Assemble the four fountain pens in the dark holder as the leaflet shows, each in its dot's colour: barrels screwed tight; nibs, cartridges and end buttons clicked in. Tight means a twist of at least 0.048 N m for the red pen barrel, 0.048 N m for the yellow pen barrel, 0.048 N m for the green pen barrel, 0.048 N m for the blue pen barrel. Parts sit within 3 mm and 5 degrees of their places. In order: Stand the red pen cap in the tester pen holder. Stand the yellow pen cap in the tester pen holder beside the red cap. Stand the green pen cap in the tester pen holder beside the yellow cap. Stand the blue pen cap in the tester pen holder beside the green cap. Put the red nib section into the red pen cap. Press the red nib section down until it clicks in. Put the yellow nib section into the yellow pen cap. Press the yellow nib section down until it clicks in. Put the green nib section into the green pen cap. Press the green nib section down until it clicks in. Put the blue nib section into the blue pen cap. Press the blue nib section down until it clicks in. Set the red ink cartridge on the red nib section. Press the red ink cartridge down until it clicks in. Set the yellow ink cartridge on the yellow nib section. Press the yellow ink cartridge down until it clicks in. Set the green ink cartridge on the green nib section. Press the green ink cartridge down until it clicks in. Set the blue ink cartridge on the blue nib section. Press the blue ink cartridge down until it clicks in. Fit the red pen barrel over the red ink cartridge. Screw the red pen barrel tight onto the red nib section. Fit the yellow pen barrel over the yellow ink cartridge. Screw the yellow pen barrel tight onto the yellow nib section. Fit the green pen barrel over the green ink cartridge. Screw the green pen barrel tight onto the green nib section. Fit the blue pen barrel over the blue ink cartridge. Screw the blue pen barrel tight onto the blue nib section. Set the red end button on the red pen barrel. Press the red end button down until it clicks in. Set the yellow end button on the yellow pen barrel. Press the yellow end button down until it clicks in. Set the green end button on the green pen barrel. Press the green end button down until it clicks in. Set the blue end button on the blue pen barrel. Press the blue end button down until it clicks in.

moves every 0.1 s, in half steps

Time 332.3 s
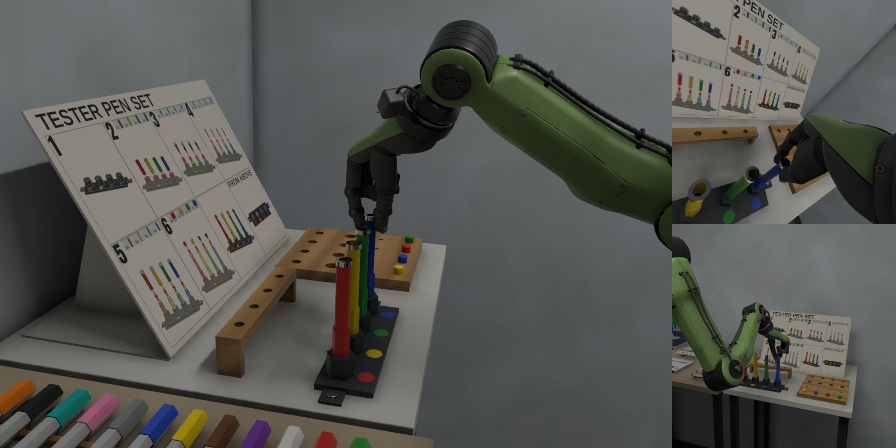C518 R516555429498600502445497584000t507539625i524556626m506544571r490541564e598539400

Rt508505498i495495498
Rt508506497
Rt508507497i496493497
Rt508508497
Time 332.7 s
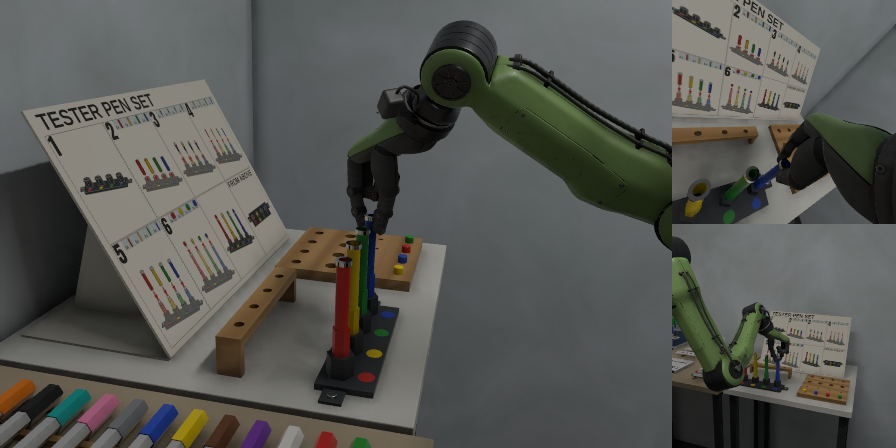C518 R516555429498600502445497584001t512535624i518559626m506544571r490541564e598539400

hold
Rt503499500i499501500
Rt501496500i499504500
Rt500496500i499505500
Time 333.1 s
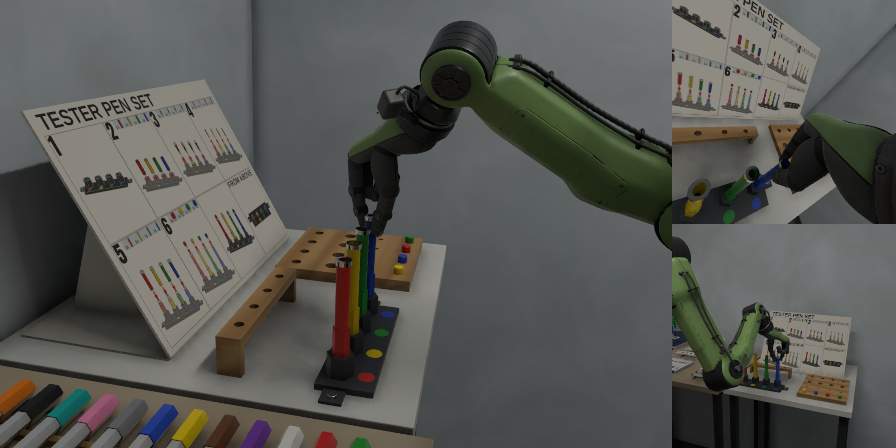C518 R516556429498600502445497584005t516533625i515561625m506544572r490541564e598539400

Rt497497500i503503500
Rt492500500i508500500
Rt488504500i511496500
Rt489506500i509495500
